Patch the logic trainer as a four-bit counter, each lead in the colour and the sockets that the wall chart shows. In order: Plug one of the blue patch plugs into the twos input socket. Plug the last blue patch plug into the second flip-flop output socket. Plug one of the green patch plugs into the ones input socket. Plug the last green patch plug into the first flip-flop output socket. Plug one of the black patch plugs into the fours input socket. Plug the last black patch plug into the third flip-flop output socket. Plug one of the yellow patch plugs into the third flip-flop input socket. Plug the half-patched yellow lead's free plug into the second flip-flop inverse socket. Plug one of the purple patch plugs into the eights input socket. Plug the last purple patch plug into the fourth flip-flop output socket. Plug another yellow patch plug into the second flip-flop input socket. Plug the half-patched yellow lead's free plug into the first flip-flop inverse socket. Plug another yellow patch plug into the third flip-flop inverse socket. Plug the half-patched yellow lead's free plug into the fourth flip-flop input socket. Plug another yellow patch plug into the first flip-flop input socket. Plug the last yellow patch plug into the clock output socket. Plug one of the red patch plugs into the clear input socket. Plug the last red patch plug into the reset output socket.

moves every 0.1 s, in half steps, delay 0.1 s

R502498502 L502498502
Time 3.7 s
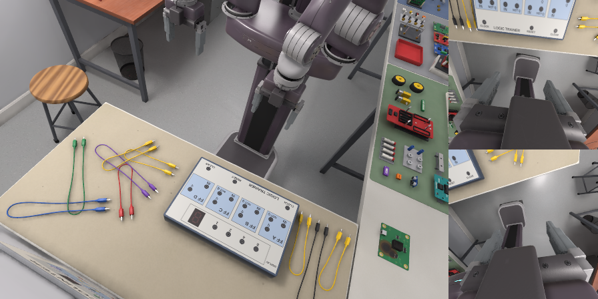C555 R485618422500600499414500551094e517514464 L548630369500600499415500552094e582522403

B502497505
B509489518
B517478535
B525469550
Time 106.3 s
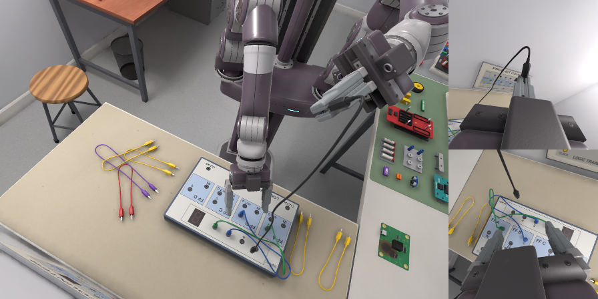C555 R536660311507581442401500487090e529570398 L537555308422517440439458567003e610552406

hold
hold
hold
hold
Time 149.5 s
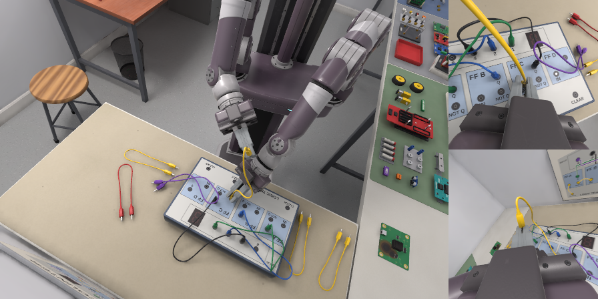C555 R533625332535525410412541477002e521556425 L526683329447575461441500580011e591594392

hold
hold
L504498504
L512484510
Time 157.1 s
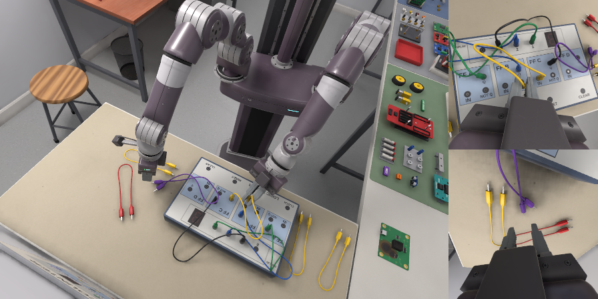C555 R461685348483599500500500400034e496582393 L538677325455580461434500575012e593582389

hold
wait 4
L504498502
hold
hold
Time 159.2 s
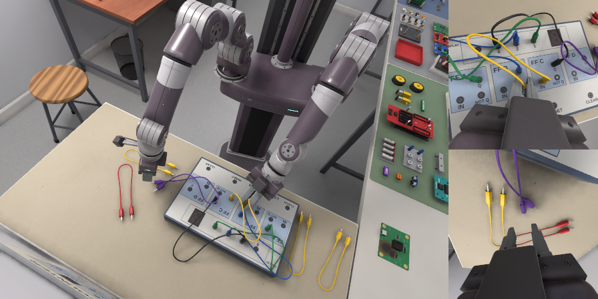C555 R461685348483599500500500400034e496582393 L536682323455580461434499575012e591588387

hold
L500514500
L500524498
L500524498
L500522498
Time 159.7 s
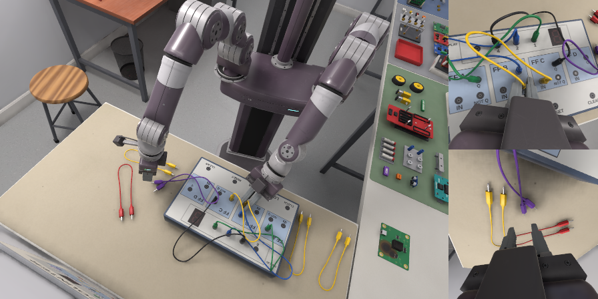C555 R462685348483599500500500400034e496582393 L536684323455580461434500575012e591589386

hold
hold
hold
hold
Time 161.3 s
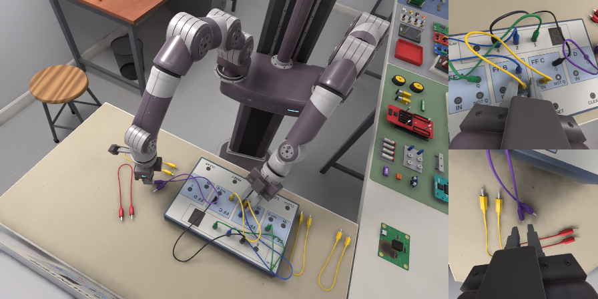C555 R461693346497600501499501400019e490590390 L536684323455580461434500575024e591589387

R502524502 L522464520
R502522502 L526460522
R502512502 L524464520
R502504502 L518472514
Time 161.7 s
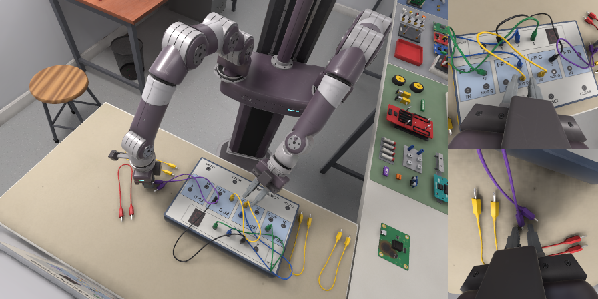C555 R461699346500600500499500400019e488594389 L540677327455580461434500575024e595582391

L508486508
hold
hold
L502500500
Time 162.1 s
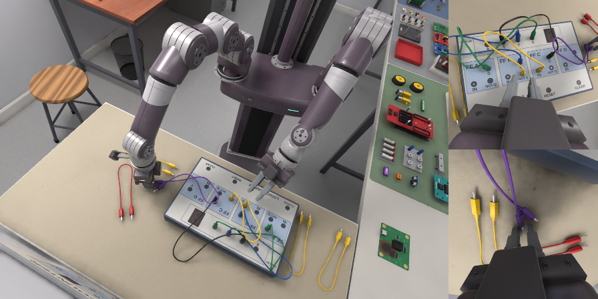C555 R461699346500600500499500400019e488594389 L543673329455580461434500575024e597579393

R502504502502500500481 L502496502500500500540
L506484506498500500540
L512468510498500500540
L518448514500500500533
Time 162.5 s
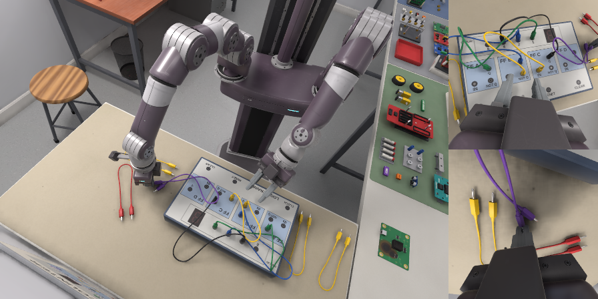C555 R461699346500600500499500400003e488594388 L543672329455580460434500575057e597578394

R502502506 L522436512
R502486506 L524440492500496500500
R502466504 L524454466502492498500
R502444500498502500500e504488504 L522480434502488498500e490480452
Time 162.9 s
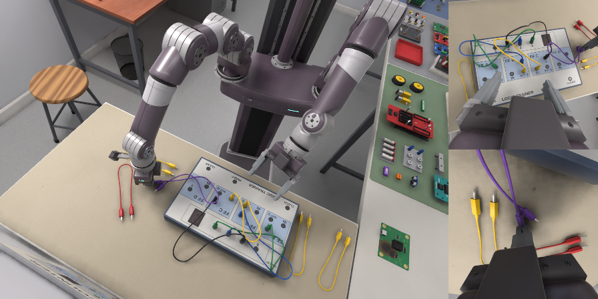C555 R461699346500600500499500400002e488594389 L547660330455580460433500574090e601568397

R502432500496508500500 L522502410500484500500
R502428498492526502500 L518510408500484500500
R500428496486544500500e510444524 L516508420498486500500e492516466
R500430494480566498500e502470512 L512504442498490500500e494520462
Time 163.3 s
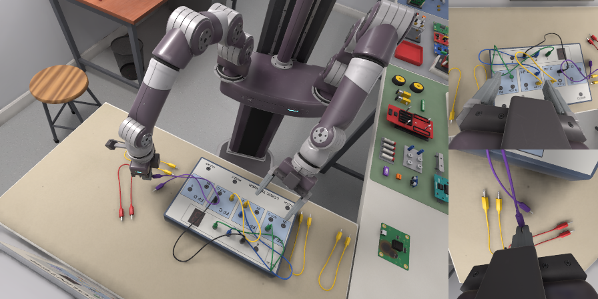C555 R461685346499600497490497401002e491585394 L551659313461581457426500567090e599567386

R498428492472584496500 L508502460498494500500
R498426494468590492500 L506502480
R498426492468588486500 L502498494498498500500
R498426490466588482500
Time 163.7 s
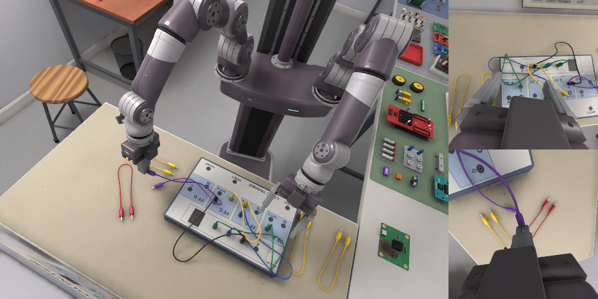C555 R460670344496598479438481424002e495574403 L553660303463581455423500563090e598571380

R496426490466588478500
R496426490466584472500 L502498502
R496422488464578470500
R496416488464566472500
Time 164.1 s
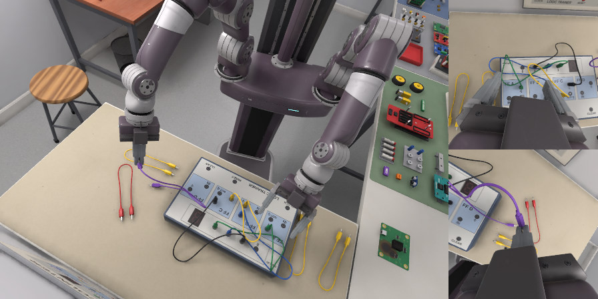C555 R460654342491591459403483484002e500565412 L553660303463581454422501563090e598571380

R496408490468552474500
R496398490472538480500
R496388488474526488500
R496382490476516492500
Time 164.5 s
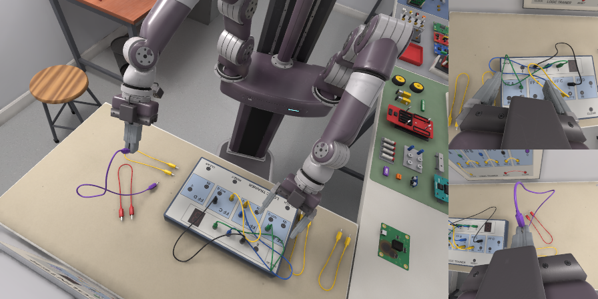C555 R458635339487580442404504526002e505559421 L553660303463581454422501563090e598571380

R496378490478510496500
R496378490478508496500
R496380490478508496500
R496378490478508496500
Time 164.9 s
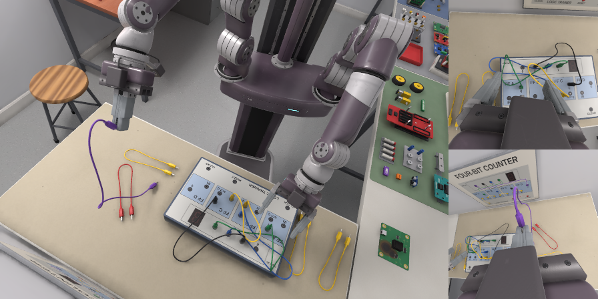C555 R457609337485570431407513534002e510554428 L553660303463581454422501563090e598571380

R496376490478508496500
R496378492478508496500
R496382492478508496500
R496390492480506494500
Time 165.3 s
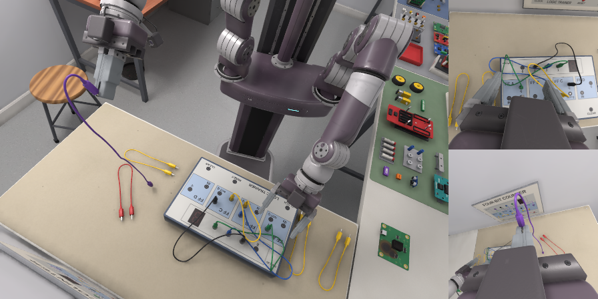C555 R456583335482559422410522537002e512552431 L553660303463581454422501563090e598571380

R498408494482504496500
R498432494486504498500
R498452496490504498500
R500474498
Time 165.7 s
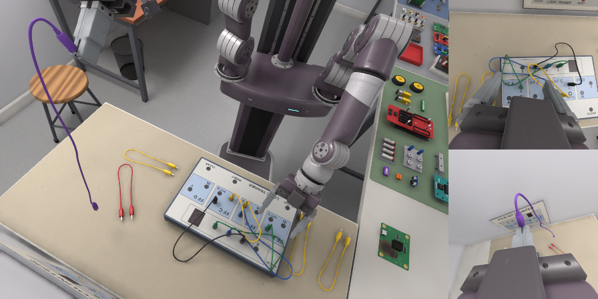C555 R455563333481550415412530538002e511552431 L553660303463581454422501563090e598571380

R500490498
hold
R500498500
R500498500
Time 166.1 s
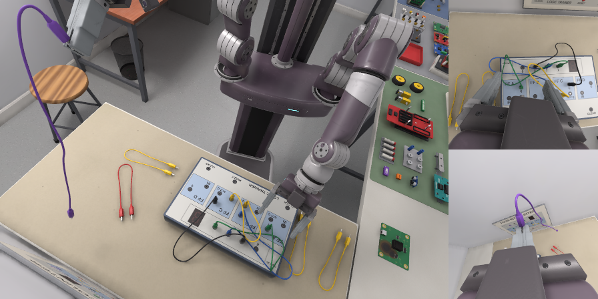C555 R455560332481549415413532538002e511552430 L553660303463581454422501563090e598571380

hold
R502498500
hold
hold
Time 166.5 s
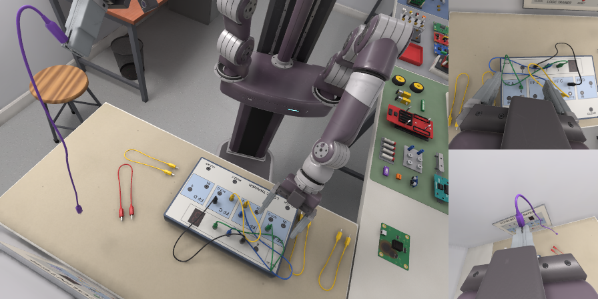C555 R454560332481548415413532538002e510553429 L553660303463581454422501563090e598571380

hold
hold
hold
R504498504
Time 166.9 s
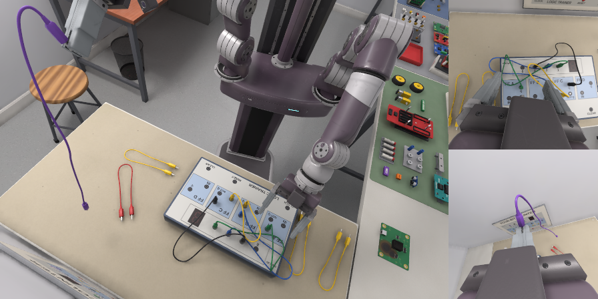C555 R454560332481548415413532538002e510553429 L553660303463581454422501563090e598571380

hold
hold
hold
hold
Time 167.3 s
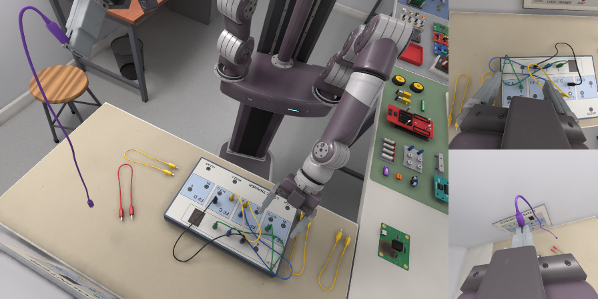C555 R455561332481548415413532538002e510553430 L553660303463581454422501563090e598571380

hold
hold
hold
hold
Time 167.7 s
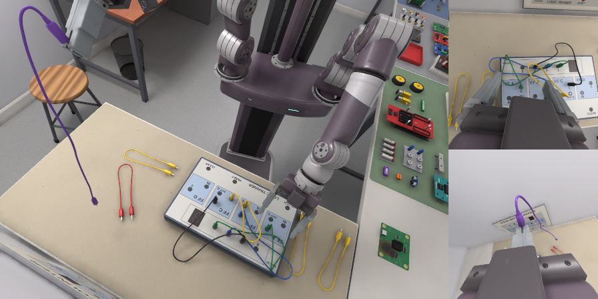C555 R455561332481548415413532538002e510553430 L553660303463581454422501563090e598571380

hold
hold
hold
hold
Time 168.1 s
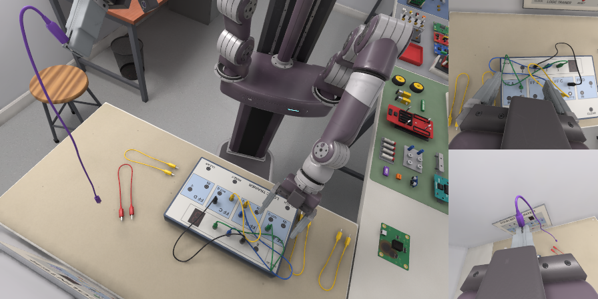C555 R455561332481548415413532538002e510553430 L553660303463581454422501563090e598571380

hold
hold
hold
hold
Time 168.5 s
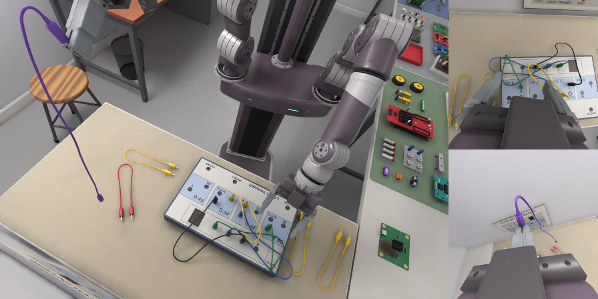C555 R455561332481548415413532538002e510553430 L553660303463581454422501563090e598571380

hold
hold
hold
hold
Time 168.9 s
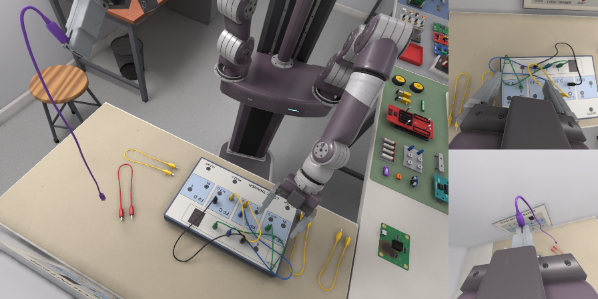C555 R455561332481548415413532538002e510553430 L553660303463581454422501563090e598571380

hold
hold
hold
hold
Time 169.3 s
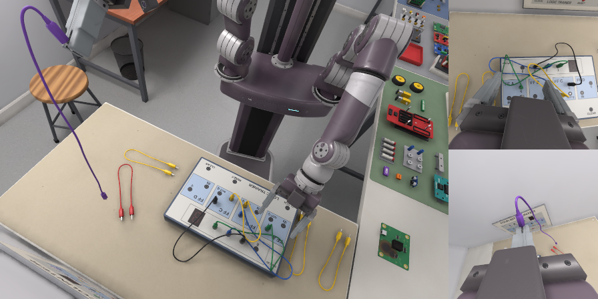C555 R455561332481548415413532538002e510553430 L553660303463581454422501563090e598571380

hold
hold
R512496500500496500500
R524496496502492500500 L500498504502500502500
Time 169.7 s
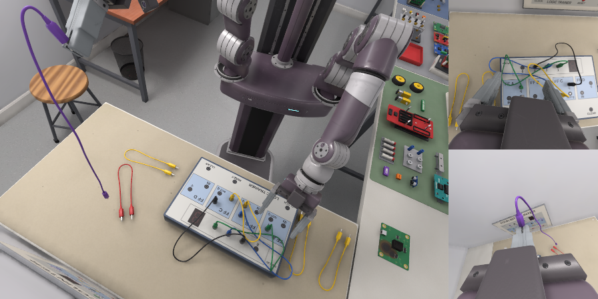C555 R455561332481548415413532538002e510553430 L553660303463581454422501563090e598571380

R538494492502488500500
R548494488502484498500
R554496486500482498500
R558498484498484500500
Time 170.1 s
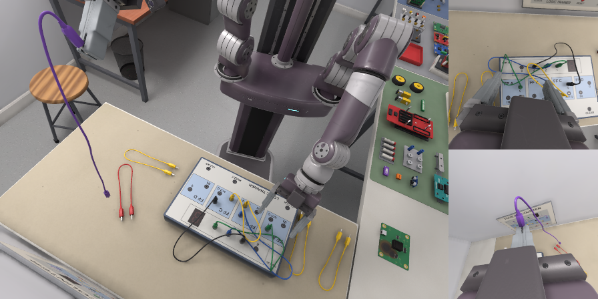C555 R460560330487549414411531532002e511552429 L553660303463581455422499563090e598571380

R560498484496484500500
R560496486496482500500
R566496484498482500500
R576496480498482498500
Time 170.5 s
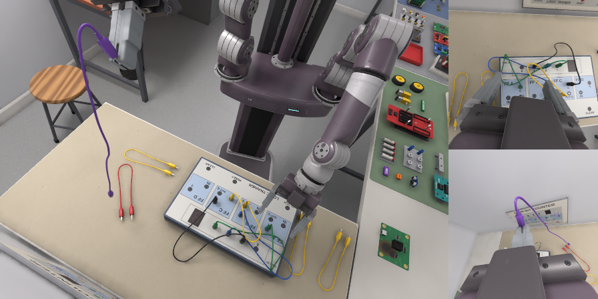C555 R474560326499548412407532519002e514552430 L553660303463581455422499563090e598571380

R586492476498480496500
R596490474498478496500
R598488474496478498500
R602488474496478498500
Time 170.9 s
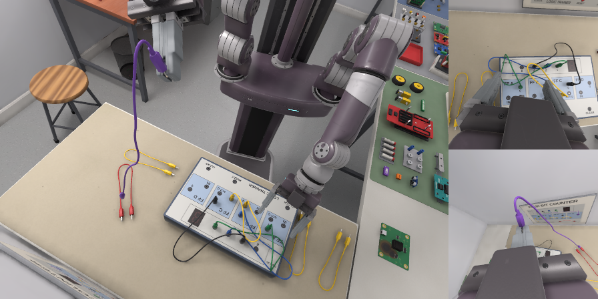C555 R489559321510547412406534507002e516552429 L553660303463581455422500563090e598571380

R602488474498478496500
R600488472496478496500
R596488472496478496500
R594488474496480496500
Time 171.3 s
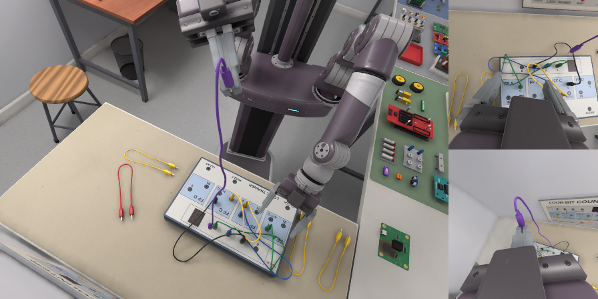C555 R513557314527545415407536490002e519552426 L553660303463581455422499563090e598571380

R584488478496484496500
R572490480498486496500 L502496502
R560490484500492498500
R552492486502496500500
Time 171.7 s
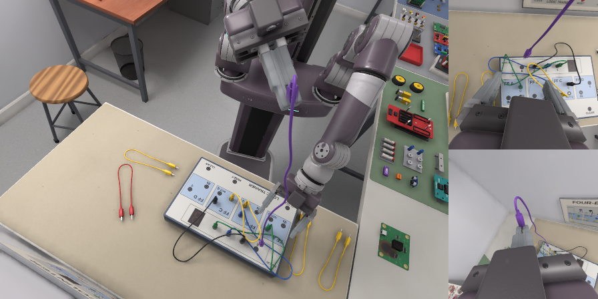C555 R530555310537543418410537479002e521554420 L553660303463581455422499563090e598571380

R548494486
R546496486
R546498488
R544498490
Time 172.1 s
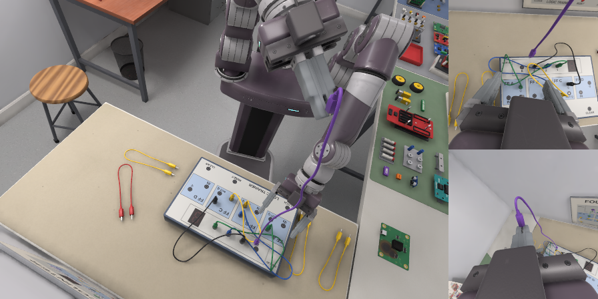C555 R542554305540544419410538477002e524555415 L553660303463581455422499563090e598571380

R534498492
R522498496
R512498500
R504498502
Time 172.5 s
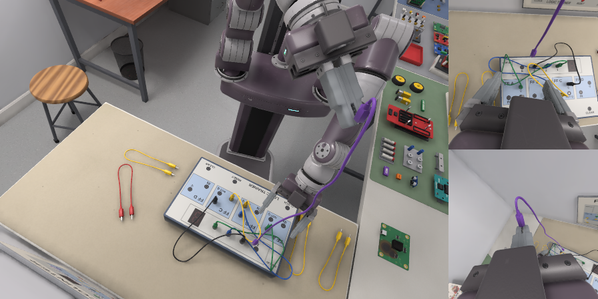C555 R549554303540544419410538477002e526556413 L553660303463581455422499563090e598571380

hold
hold
hold
hold
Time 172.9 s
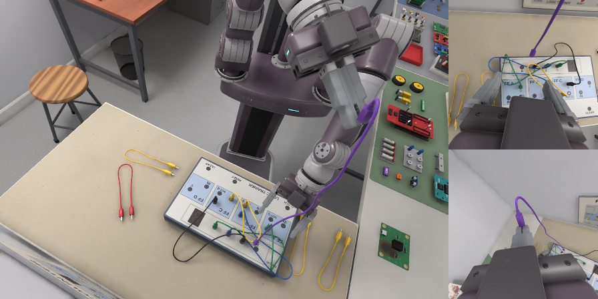C555 R550554303540543419411538476002e526556413 L553660303463581455422499563090e598571380

hold
R498498502
hold
hold
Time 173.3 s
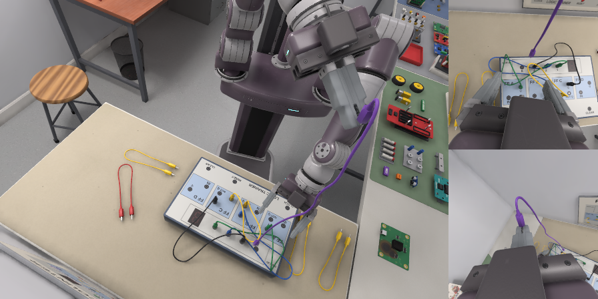C555 R549554303540543419411538477002e526556413 L553660303463581455422499563090e598571380

hold
hold
L488504492498500500460
L472508480498502500460
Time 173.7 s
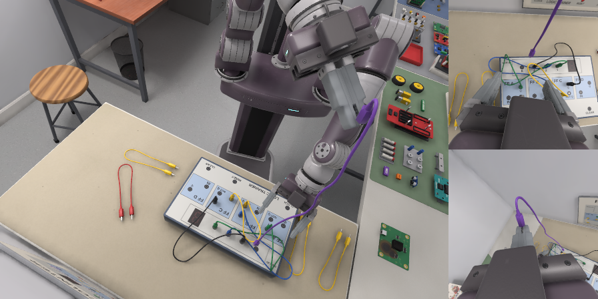C555 R549554303540543419411538477002e526556413 L553660303463581455422499563090e598571380

L460512470500502500460
L454512464498500500477
L456510466
L464504470
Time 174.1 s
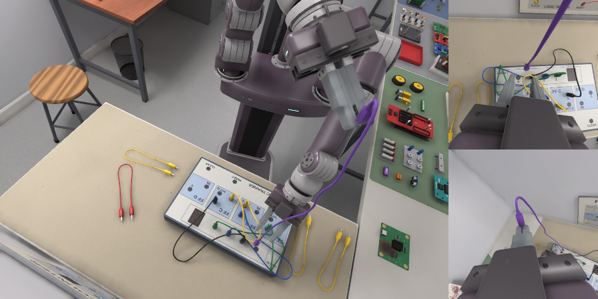C555 R549554303540543419410538477002e526556413 L545662297463581454423500564034e593576374

L472500472
L478498476
L488498486
hold
